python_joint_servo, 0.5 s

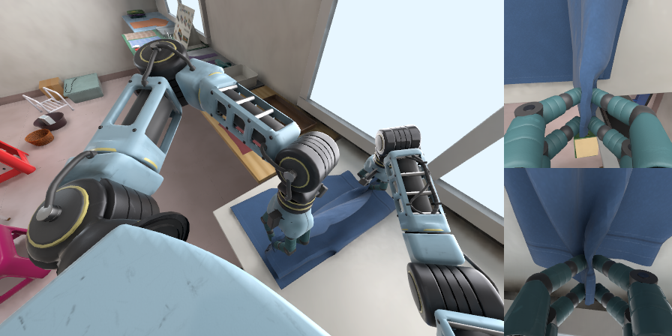R joints 53 1 -37 65 11 -102 -41, 615 -118 75, 26 -22 -94, 36 92 -12, 1, tips 19 -6 132, 19 11 132, -19 11 131, -19 -7 132. L joints 105 35 -96 136 -70 77 -14, 244 51 165, -17 -8 -98, -37 -92 14, 1, tips 18 7 129, 19 -10 129, -19 -11 129, -19 6 130. Torso joints 627. Base. Head 35 52. Camera 116 43 560, 50 35 -79, 57 -82 0
right.servo_j([0.929, 0.015, -0.640, 1.130, 0.194, -1.788, -0.711])
right.gripper.move(0.001)
right.move_thumb(0.019, -0.006, 0.132)
right.move_index(0.019, 0.011, 0.132)
right.move_middle(-0.019, 0.011, 0.131)
right.move_ring(-0.019, -0.007, 0.132)
left.servo_j([1.833, 0.611, -1.676, 2.378, -1.228, 1.346, -0.242])
left.gripper.move(0.001)
left.move_thumb(0.018, 0.007, 0.129)
left.move_index(0.019, -0.010, 0.129)
left.move_middle(-0.019, -0.011, 0.129)
left.move_ring(-0.019, 0.006, 0.130)
torso.move(0.627)
base.move(0.000, 0.000, 0.000)
head.move(0.608, 0.906)

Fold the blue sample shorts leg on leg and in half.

right.servo_j([0.992, -0.092, -0.729, 0.904, 0.120, -1.702, -0.683])
right.gripper.move(0.000)
right.move_thumb(0.019, 0.020, 0.115)
right.move_index(0.019, -0.026, 0.107)
right.move_middle(-0.019, -0.024, 0.108)
right.move_ring(-0.019, 0.030, 0.105)
left.servo_j([1.829, 0.572, -1.682, 2.379, -1.257, 1.322, -0.195])
left.gripper.move(0.000)
left.move_thumb(0.018, -0.012, 0.118)
left.move_index(0.019, 0.019, 0.110)
left.move_middle(-0.019, 0.019, 0.111)
left.move_ring(-0.019, -0.025, 0.108)
